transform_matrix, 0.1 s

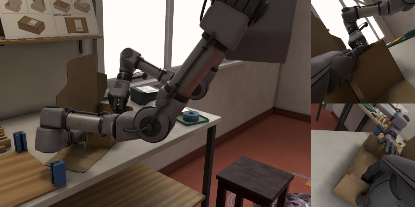R 486 -149 53, 0 2 -100, 0 100 2, 14, tips 15 39 123, 22 68 124, 5 68 124, -12 45 58, -28 40 51. L 507 74 12, -7 -58 -81, -11 81 -57, 30, tips 57 -104 74, 30 -143 97, 5 -154 102, -20 -145 97, -44 -123 85. Base. Camera 9 912 472, 28 -91 -31, -95 -30 3
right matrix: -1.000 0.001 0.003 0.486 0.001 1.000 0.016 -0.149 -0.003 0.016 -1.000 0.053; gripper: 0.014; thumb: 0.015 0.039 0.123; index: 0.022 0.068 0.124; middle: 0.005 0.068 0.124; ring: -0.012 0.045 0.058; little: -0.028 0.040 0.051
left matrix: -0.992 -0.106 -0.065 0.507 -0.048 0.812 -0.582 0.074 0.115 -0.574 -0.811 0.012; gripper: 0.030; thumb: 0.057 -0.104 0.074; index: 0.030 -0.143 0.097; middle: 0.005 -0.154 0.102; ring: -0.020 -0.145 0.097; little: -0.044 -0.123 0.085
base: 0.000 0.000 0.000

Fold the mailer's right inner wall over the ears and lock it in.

right matrix: -1.000 0.011 -0.012 0.483 0.010 1.000 0.026 -0.149 0.012 0.026 -1.000 0.047; gripper: 0.000; thumb: 0.020 0.076 0.102; index: 0.022 0.051 0.120; middle: 0.005 0.055 0.117; ring: -0.012 0.044 0.057; little: -0.028 0.040 0.050
left matrix: -0.990 -0.115 -0.078 0.505 -0.048 0.811 -0.583 0.073 0.130 -0.574 -0.808 0.007; gripper: 0.031; thumb: 0.059 -0.103 0.075; ring: -0.020 -0.144 0.098; little: -0.044 -0.121 0.087
